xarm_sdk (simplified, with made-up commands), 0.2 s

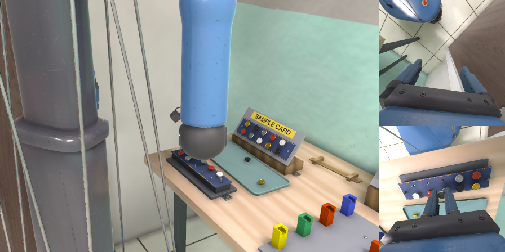R 316 -129 76, 0 -1 -100, 57 82 0, 19. L 371 341 137, 0 0 -100, 5 100 0, 94. Base. Camera -652 -490 617, 84 36 -40, 40 -92 2
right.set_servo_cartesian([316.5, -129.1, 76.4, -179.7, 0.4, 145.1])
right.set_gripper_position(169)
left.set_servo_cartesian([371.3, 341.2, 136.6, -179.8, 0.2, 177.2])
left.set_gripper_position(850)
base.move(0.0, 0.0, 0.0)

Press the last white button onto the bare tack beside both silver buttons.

right.set_servo_cartesian([303.5, -112.8, 66.9, -179.9, 0.0, 145.1])
right.set_gripper_position(0)
left.set_servo_cartesian([371.4, 341.3, 136.5, -179.8, 0.2, 177.2])
